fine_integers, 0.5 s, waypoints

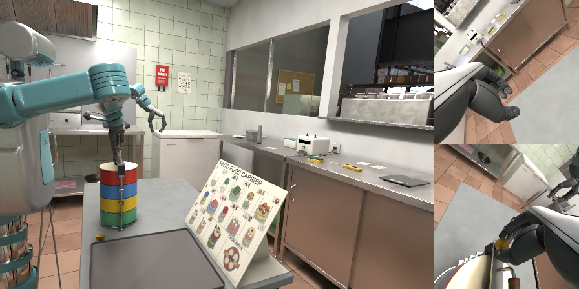R 376 17 1057, 0 0 -100, 42 91 0, 22, tips 16 29 125, 24 65 126, 6 65 126. L 598 250 1118, 0 0 -100, -100 0 0, 28, tips 15 -25 125, 21 -68 126, 4 -69 125. Base. Camera 274 -1104 1279, 45 88 -16, 89 -45 6
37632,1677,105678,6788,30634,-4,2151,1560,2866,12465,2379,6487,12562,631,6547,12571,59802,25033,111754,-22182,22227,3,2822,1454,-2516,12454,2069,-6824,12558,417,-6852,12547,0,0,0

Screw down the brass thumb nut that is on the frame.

37685,1658,105677,19930,24338,-93,449,1626,4360,11981,2261,5690,12305,561,5600,12205,59790,25045,111738,-22181,22231,4,2838,1468,-2475,12454,2066,-6830,12556,421,-6872,12545,-10,-12,1
